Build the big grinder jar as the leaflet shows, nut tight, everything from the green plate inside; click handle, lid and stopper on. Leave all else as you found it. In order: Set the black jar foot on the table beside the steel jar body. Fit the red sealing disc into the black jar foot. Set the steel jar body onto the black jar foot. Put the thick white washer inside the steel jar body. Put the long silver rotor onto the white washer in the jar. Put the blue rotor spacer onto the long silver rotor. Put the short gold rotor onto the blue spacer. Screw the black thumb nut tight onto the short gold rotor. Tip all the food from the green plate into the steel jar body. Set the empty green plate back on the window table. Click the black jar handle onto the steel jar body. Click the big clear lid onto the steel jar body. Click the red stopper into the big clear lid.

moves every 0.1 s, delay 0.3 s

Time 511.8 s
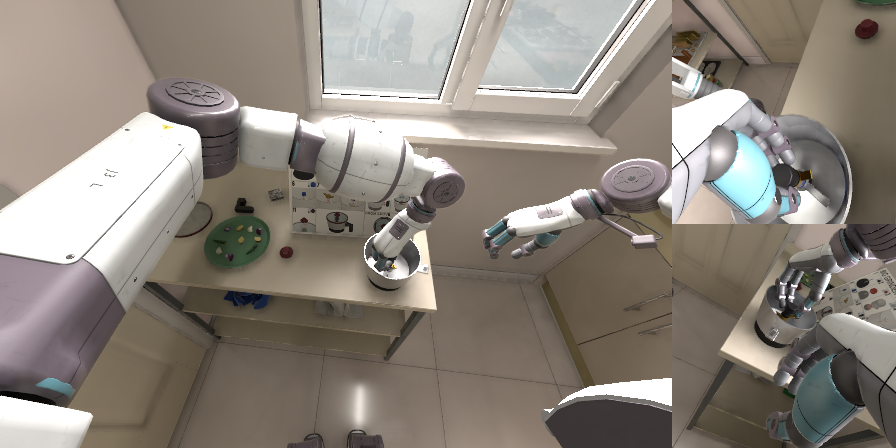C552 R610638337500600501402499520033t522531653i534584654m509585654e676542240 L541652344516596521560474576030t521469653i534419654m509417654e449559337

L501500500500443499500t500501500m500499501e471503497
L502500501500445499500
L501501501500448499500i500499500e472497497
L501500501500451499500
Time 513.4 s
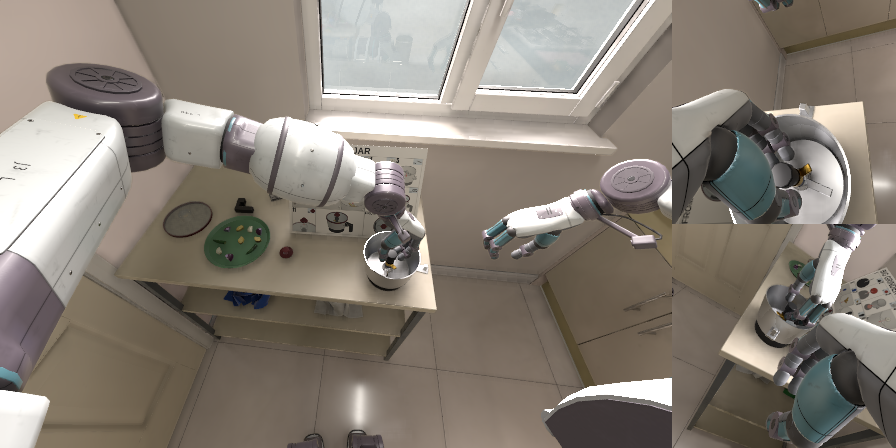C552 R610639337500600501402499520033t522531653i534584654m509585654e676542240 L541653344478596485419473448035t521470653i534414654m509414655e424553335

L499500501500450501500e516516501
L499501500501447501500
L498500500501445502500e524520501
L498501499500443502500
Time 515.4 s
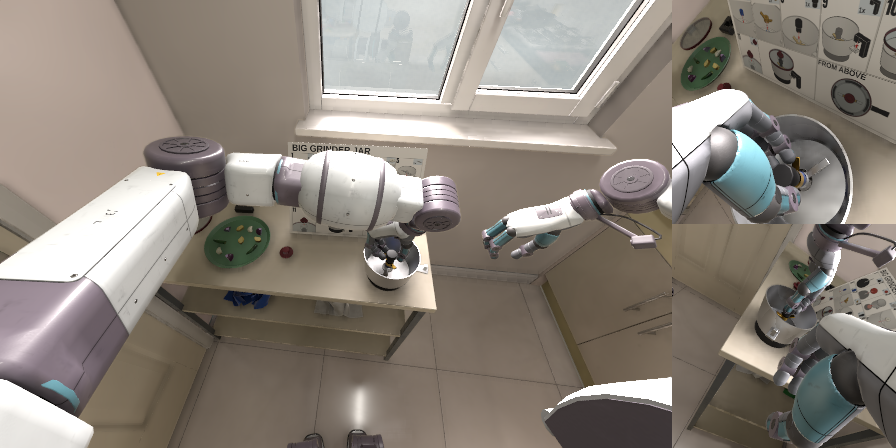C552 R610639337500600501402499520033t522531653i534584654m509585654e676542240 L541653345522597486582474449026t522466653i534419654m509420655e440576334

L502502502500553499500t500485496e480474503
L502502501500556499500t500485496i500506498m500508497
L502501500500556499500e477477500
L502501500499555499500
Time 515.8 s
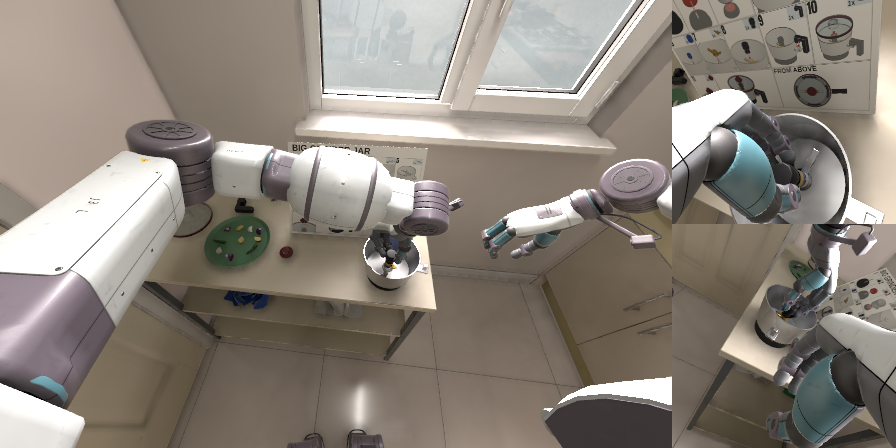C552 R610639337500600501402499520033t522531653i534584654m509585654e676542240 L541653345510597476539474411023t522464653i533421654m509421654e435567335

L502501499499553499500e482482499
L502501499500550498500
L502501498500547498500e490485499
L501501498499543499500
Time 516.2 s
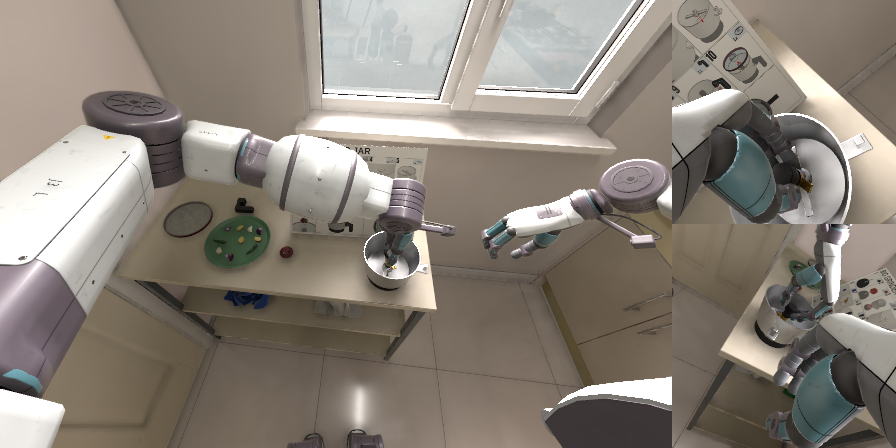C552 R610639337500600501402499520033t522531653i534584654m509585654e676542240 L541653345488596476461473412023t523464653i534421654m509421654e427558335

L501501498499540499500e502480502
L500501498499538499500
L500501498499537499500e505491501
L500501498498537499500
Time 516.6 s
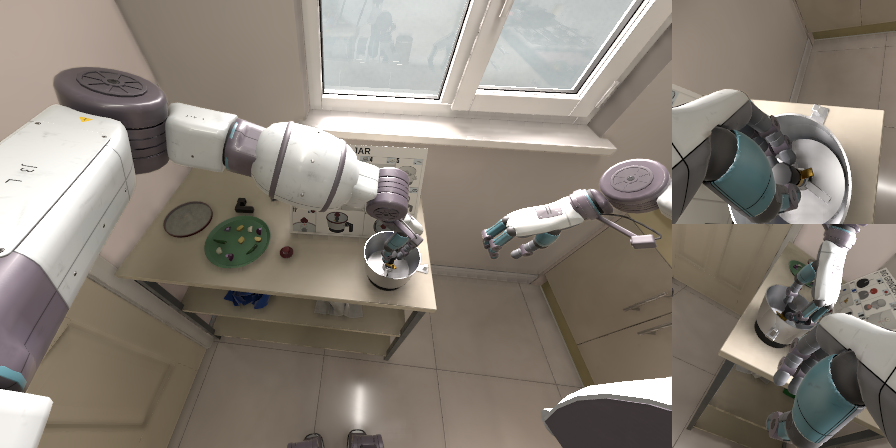C552 R610639337500600500402500520033t522531653i534584654m509585654e676542240 L541653345476596489415474454023t522464653i534421654m509421654e426550336

L500501498499537500500
L500501497499537500500e500530499
L500501497499538500500e496552495
L499501498499540500500e501557493
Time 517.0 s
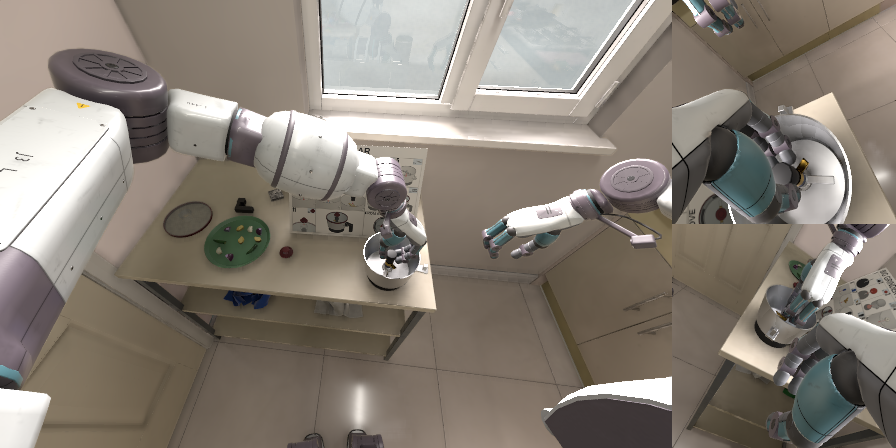C552 R610639337500600501402500520033t522531653i534584654m509585654e676542240 L541653345474597503404474507023t522464653i534421654m509421654e428549336

L499501498500544500500e510546494
L499501498500547501500e518538495
L498501498500551501500t499485496i499505499
L497501499500555501500
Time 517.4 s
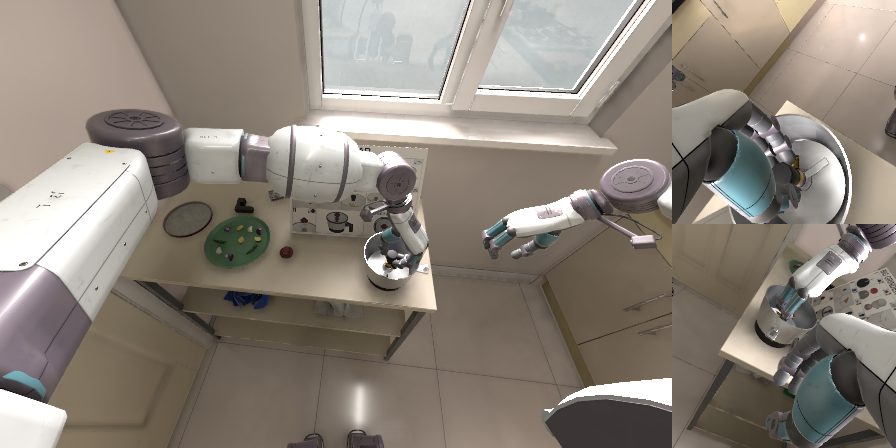C552 R610639337500600501402500520033t522531653i534584654m509585654e677542240 L541653344481597517425475561022t522464653i534421654m509421654e429570333

L497501499500556501500
L497501500500556502500e529488506
L497501500501557502500
L497501501501557501500e523482505
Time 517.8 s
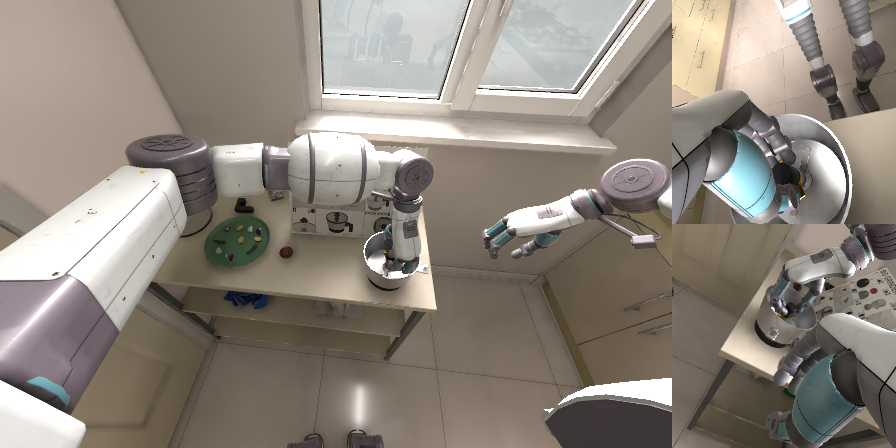C552 R610639337500600501402500520033t522531653i534584654m509585654e676542240 L541653344499597526492474596023t522464653i534421654m509421654e438575334

L497501502501556501500
L498501502501555501500e515480504
L498501502501549501500
L498501502501540501500
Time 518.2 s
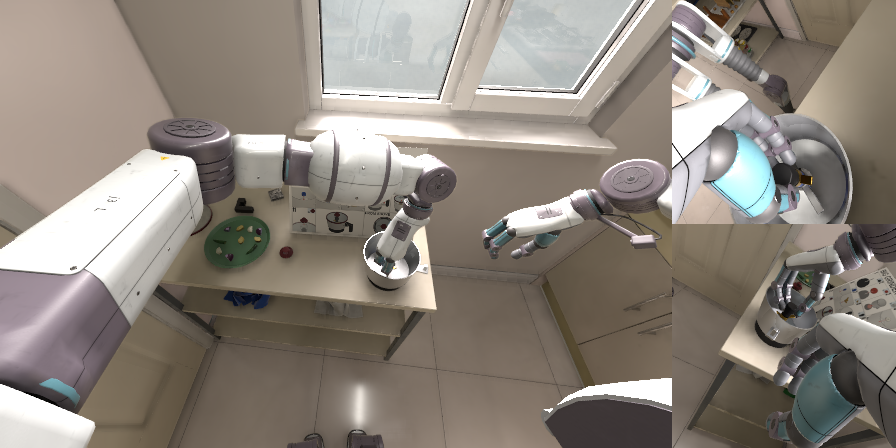C552 R610639337500600501402499520033t522531653i534584654m509585654e676542240 L540653345519596518567474569023t521464653i534422654m509421654e447568336

L499501501501523501500
L499501500501508501500
hold
hold
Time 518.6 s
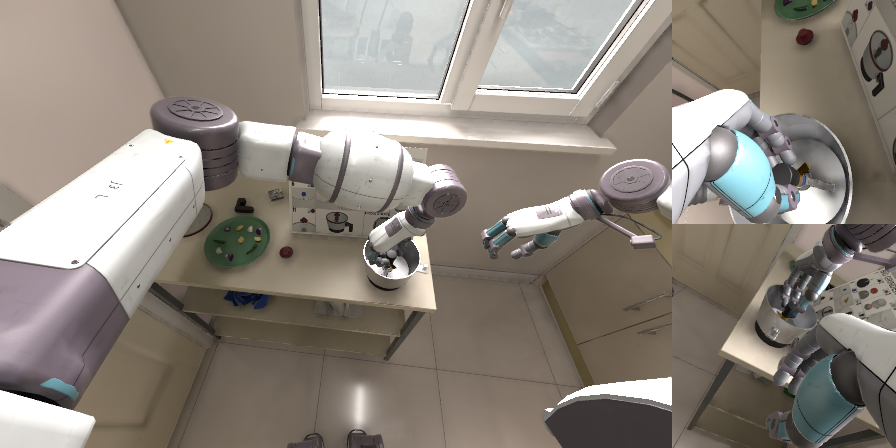C552 R610639337500600501402499520033t522531653i534584654m509585654e676542240 L540653345525597505594474521023t521464653i534422654m509421654e449562337

Le502492501
Le506480503
Le509472503
Le511469502
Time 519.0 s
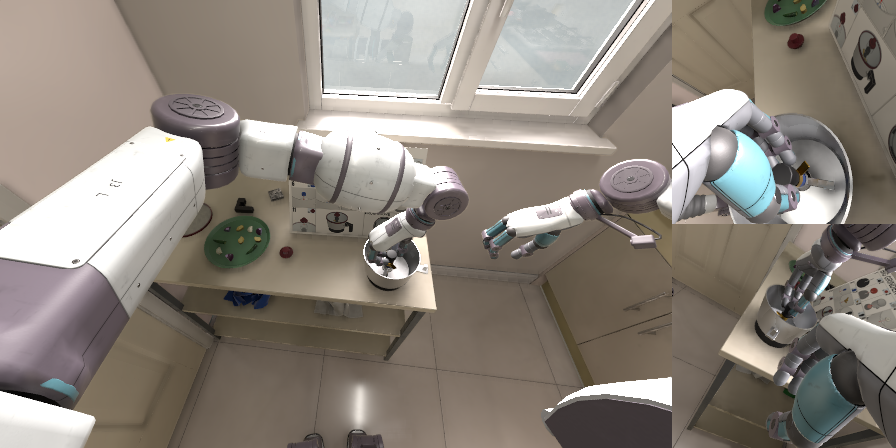C552 R610639337500600501402499520033t522531653i534584654m509585654e676542240 L540653345525597505595475520023t521464653i534422654m509421654e450561337

Le512469501
Le513470500
L498502500e509480500
Le503492500
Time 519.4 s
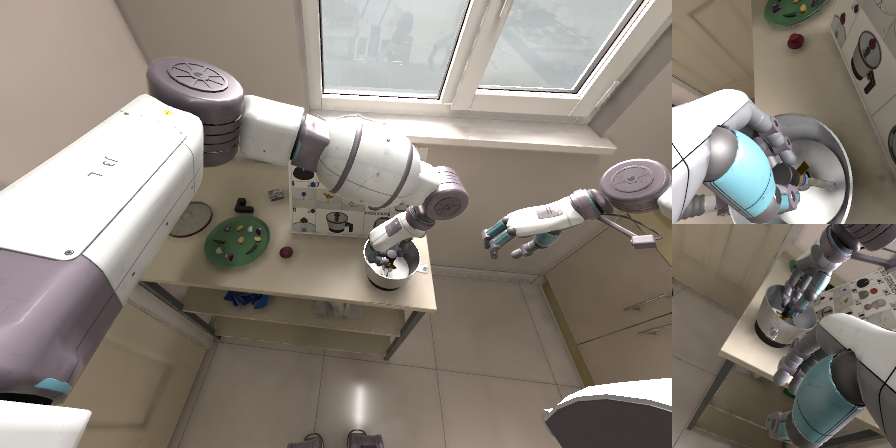C552 R610639337500600501402499520033t522531653i534584654m509585654e676542240 L541653345525597506595474520023t521464653i534422654m509421654e455548338

hold
hold
L499501500500499500500t500491498i499502499m500504499e498505500
L500500500500498500500t500499500i500501500m500501500e495511500
